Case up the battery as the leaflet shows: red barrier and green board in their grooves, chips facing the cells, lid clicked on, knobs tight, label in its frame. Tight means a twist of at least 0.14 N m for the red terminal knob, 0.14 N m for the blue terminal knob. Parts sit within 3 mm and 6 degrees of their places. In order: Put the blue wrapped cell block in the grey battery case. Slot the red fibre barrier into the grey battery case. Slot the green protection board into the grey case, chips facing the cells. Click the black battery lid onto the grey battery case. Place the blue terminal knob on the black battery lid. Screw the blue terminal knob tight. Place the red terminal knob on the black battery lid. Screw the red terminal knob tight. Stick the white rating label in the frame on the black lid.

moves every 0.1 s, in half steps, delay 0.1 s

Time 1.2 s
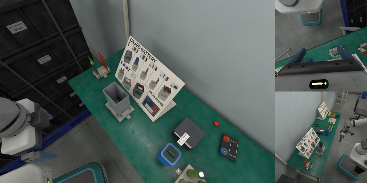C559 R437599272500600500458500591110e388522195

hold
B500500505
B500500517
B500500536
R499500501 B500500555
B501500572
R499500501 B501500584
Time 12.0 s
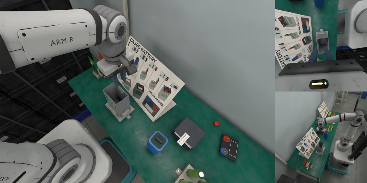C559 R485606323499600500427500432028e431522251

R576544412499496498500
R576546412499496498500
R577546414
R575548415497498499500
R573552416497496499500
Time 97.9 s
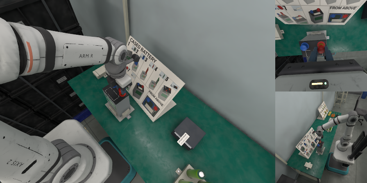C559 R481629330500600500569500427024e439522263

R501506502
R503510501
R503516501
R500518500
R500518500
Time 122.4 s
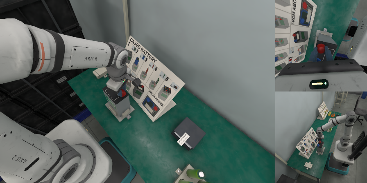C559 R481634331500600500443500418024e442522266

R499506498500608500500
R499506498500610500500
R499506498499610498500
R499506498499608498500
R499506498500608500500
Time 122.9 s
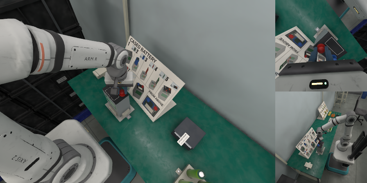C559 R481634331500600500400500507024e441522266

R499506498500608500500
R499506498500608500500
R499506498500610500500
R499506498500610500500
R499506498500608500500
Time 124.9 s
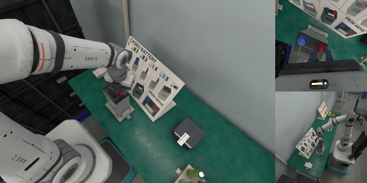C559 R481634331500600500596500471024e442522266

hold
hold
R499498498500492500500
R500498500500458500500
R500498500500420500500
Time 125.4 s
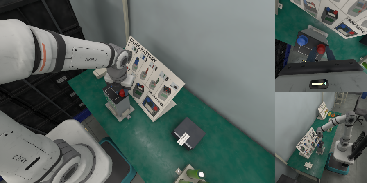C559 R481635331500600500597500477033e442522267

R500498500500404500500
R500496500500402500500
R500496500500402500500
R500498500500400500500
R500500500500400500500
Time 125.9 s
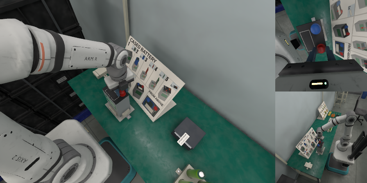C559 R481634331500600500578500562033e441522266

R500500500500402500500
R500500500500402500500
R500500500500402500500
R500500500500402500500
R500500500498402501500
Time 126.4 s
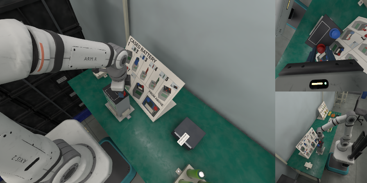C559 R481634331500600500497500600033e441522266

R499500498498402501500
R500500500500408500500
R500500500500442500500
R500500500500480500500
hold
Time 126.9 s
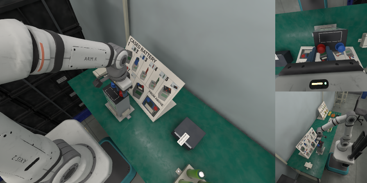C559 R481635331500600500431500573033e441522266

hold
R500498500500500500492
hold
R500500500
hold
R500500500500500500492
hold
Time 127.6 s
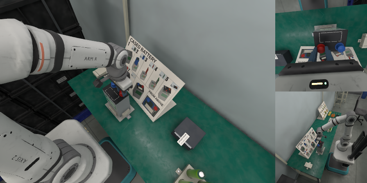C559 R481634331500600500431500573025e441522266

R500500500500508500500
R500502500500542500500
R500502500500580500500
R500504500500596500500
R500504500500600500500
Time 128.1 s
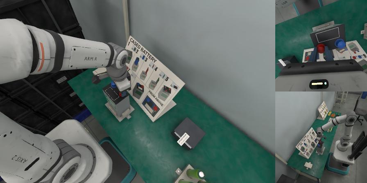C559 R481634331500600500457500590024e441522266

R500506500500602500500
R500506500500602500500
R500506500500600500500
R500506500500600500500
R500506500500600500500
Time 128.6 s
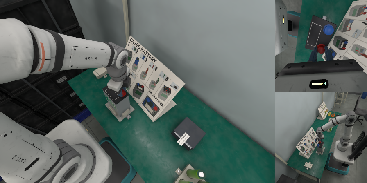C559 R481634331500600500547500588024e442522266

R500506500500600500500
R500506500500602500500
R499506498500596500500
R499506498500560500500
hold
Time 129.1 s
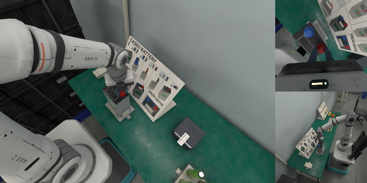C559 R481635331500600500599500516024e442522266

R500506500500506500500
hold
R500506500500504500514
R500506500498504501510
hold
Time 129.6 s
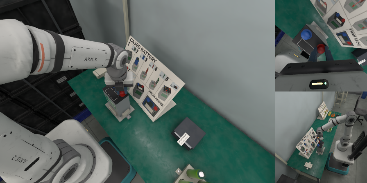C559 R481635331500600500600500507024e442522266

R500504500500502500500
R499496498
R499476498
R504458498500498500500
R522460485500488500500
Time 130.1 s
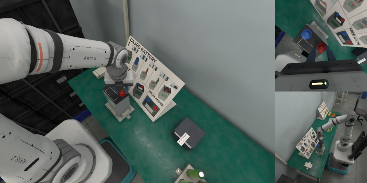C559 R481632331500600500600500506034e441522265

R544476471498478501500
R570496457495460504500
R586512447494442507500
R589520444497432508500
R582524444497428508500
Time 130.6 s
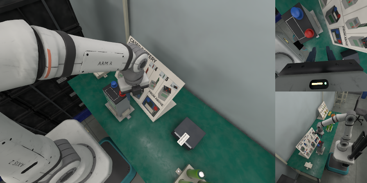C559 R498629320496600497591505541034e443522265

R575524448497426508500
R570526452498426510500
R568526456499426512500
R568524456501426511500
R568524456501424511500
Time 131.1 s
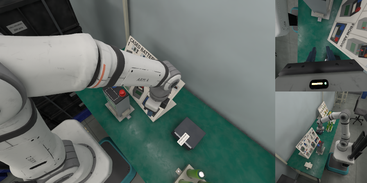C559 R517636307490599492543512590034e457525270

R565526455501424513500
R568528456502426514500
R571530454504428514500
R574534450505428515500
R577538447505430515500
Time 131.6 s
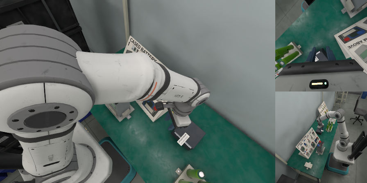C559 R536644294485598487474509596034e474531273

R580542448504438514500
R573546453505450511500
R549546468503466507500
R524540485502482504500
R506522495
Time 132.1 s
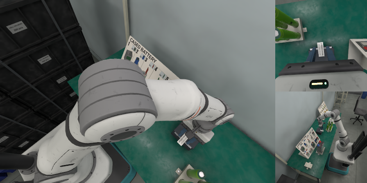C559 R554656283481597483433500574034e493542272

hold
hold
hold
R497518497
R492534493
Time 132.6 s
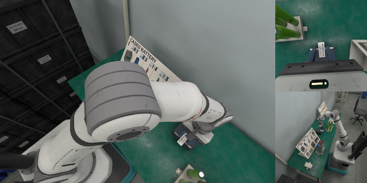C559 R554658282481597482432500573034e495543272

R490536492
R493528494
R496516495
hold
hold
